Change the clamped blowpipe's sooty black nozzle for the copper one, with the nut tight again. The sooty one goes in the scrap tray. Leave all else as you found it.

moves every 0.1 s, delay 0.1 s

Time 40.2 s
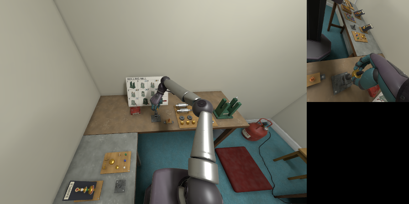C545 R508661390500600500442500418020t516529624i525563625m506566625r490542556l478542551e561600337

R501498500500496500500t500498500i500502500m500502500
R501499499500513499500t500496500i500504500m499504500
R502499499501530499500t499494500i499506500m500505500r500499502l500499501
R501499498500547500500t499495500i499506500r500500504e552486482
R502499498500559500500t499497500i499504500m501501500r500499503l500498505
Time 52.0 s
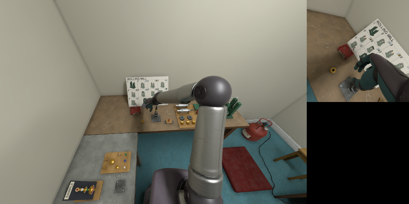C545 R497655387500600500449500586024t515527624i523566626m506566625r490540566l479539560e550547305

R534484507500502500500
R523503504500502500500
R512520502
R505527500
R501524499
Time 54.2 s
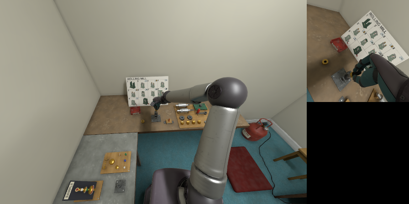C545 R508658390500600500451500587006t515537624i524556625m506559625r490540565l479539559e555549307

R500496499r500500497
R500491499r500500497l500500498
R496485501t500504499
R490482504r500501498l500501498
R476489511
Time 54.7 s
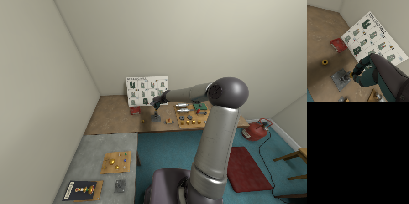C545 R507655390500600500451500587005t515537624i523556625m506558625r490540561l479539555e555548306

R462500518
R450513524500501500500
R444522527
R441526527t501505498i500497499m500497499r499501499l500500499
R441527527t501506498r499501498
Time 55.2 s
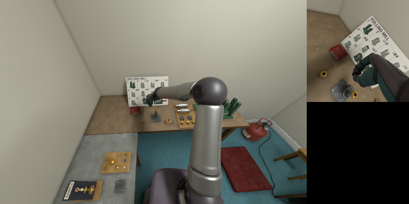C545 R490658399500600499452501588005t515537624i523556625m506558625r490541560l479540554e539555315

R442527527501501500500l500501499
R443528528r500501498l500501499
R445531527m499496498
R449533524
R461533518
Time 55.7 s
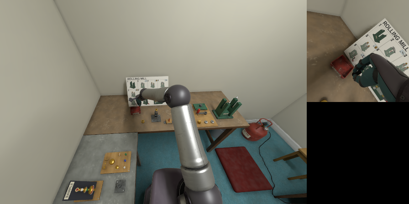C545 R466671411501600499453501588004t516538624i524555625m506558625r490542558l478541553e520573325

R474529512
R487519506
Rt500504499m500498500
R500502500t500503499i500499500
Rr500499501
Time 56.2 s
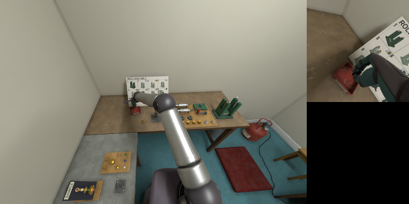C545 R456680415500600500453500588004t516538624i524555625m506558625r490543558l478541553e514583328

Rl501499501
Ri499498499
R501504499
R501514499
R501524499500501500500
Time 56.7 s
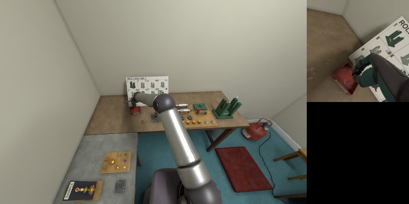C545 R457681415500600500453500588004t516537624i524555625m506558625r490541559l479540554e514584329

R501530499
R501527499
R501520499
R501511499
R501504499
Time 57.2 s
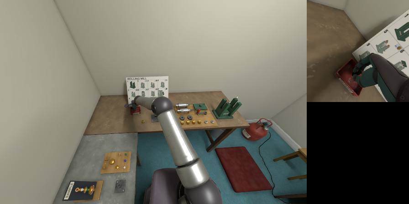C545 R457692415500600500454500589004t516537624i524555625m506558625r490541559l479540554e512590330

hold
hold
Rt500503499i500499500r500500501
Rt500501500m500499500r500500501
Rt500499500i500501500m500501500r500500499
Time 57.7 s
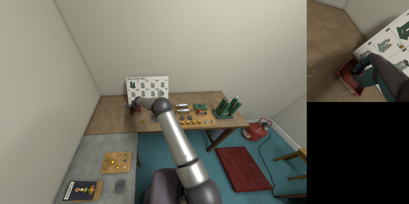C545 R457693415500600500454500589004t516537624i524555625m506558625r490541559l479540554e511591330

Rt500497500i500503500m500503500r500500499
Rt500495500i500506500m500506500
Rt500492500i500509500m500507500r500500502l500500502
Rt500494500m500505500l500499504
hold
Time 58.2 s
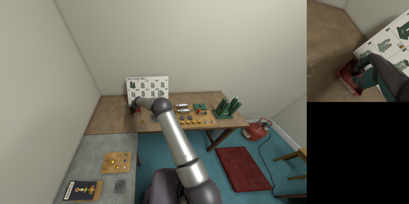C545 R457693415500600500454500589020t515530624i524564625m506565625r490541560l478540555e512591330

R501497499r500500502l500499504
R501487499l500500502
R502474499t500497501i500503501m501502500r500500502
R507458499r500500502l501500501
R516450498i500502500r500500502
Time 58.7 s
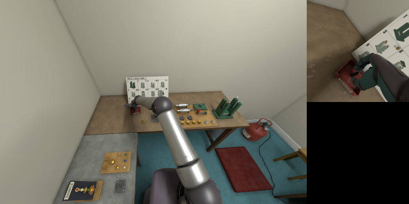C545 R457686415500600500454500589025t515527625i524567626m506567625r490541563l478539559e513586329

R533452497t500499500r500500502
R548459495
R561469495r500499501
R566476494r500499501
R568481492
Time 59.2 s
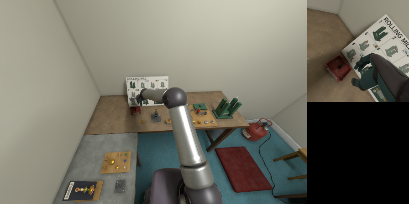C545 R476670414500600501454500589027t515526625i524568625m507568626r490540565l479539560e528570326

R569483488
R568483483
R567483478
R564483473
R562484468
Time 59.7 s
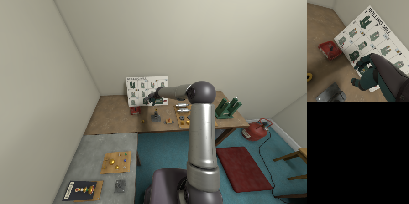C545 R504664407500600500454500589027t515526625i524568625m507568626r490540566l479539560e550560319

R559484462
R556485458
R554490455
R552500455
R545519460499501500500
